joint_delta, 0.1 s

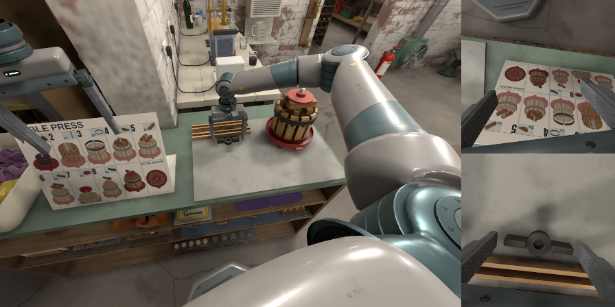R joints 92 42 -109 93 -90 73 -111, 643 -276 38, 0 0 -100, 31 95 0, 124. L joints 112 35 -88 111 -68 97 -103, 520 143 334, 0 0 -100, 0 100 0, 128. Torso joints 664. Base. Camera 126 -34 605, 58 -28 -76, -44 -90 0

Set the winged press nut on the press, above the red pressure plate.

R497500500499498497500500 B500500500
